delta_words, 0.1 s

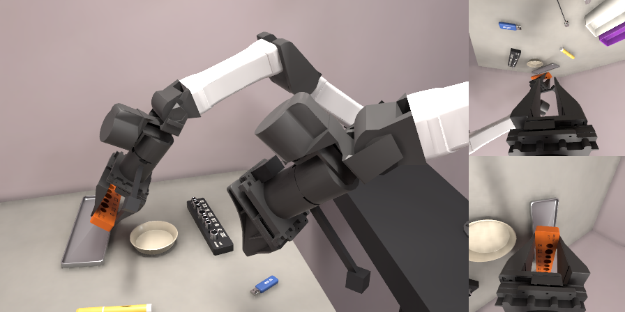R -247 506 723, -58 81 8, -81 -58 -3, 42. L 30 408 514, -60 68 43, -57 3 -82, 28. Camera 589, 0 46 89, 100 0 0

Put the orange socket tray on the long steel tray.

R left 7 down 4 away 1 tipaway 0 close 10 L right 0
